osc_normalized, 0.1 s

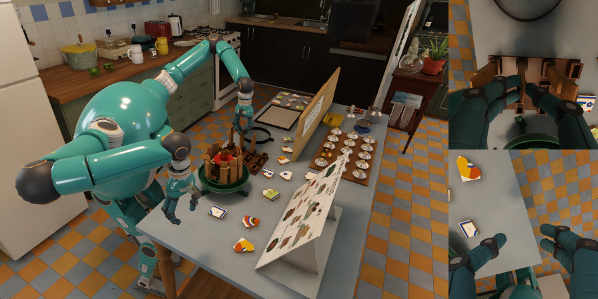R 375 -356 185, 0 0 -100, -52 -86 0, 45, tips 0 -32 145, 12 31 147, -12 31 147. L 439 265 117, 0 0 -100, 96 -29 0, 4, tips 0 10 146, 12 -11 147, -12 -11 147. Base. Camera 622 -883 803, -19 80 -57, 97 24 1

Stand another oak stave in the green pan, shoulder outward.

[0.000, 0.000, 0.000, 0.000, 0.000, 0.000, 0.28, 0.000, 0.000, 0.000, 0.000, 0.000, 0.000, 0.000, 0.000, 0.000, -0.003, -0.002, 0.046, 0.000, 0.000, 0.000, 1.00, 0.000, -0.014, -0.010, 0.000, -0.009, -0.005, 0.000, 0.000, 0.000, 0.000, 0.000, 0.000]
